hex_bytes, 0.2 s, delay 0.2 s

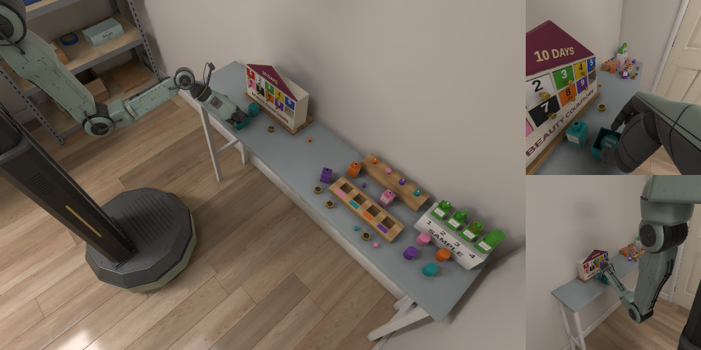R -117 952 924, 37 87 34, 68 0 -74, 23, tips 20 27 148, 20 85 150, 9 54 76, -14 52 67. Base. Camera 1008, -2 83 55, 100 2 0

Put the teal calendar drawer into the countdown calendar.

7777FF79A806833805AC48007EE80080080E8007FA7FB8358017F982E800800800
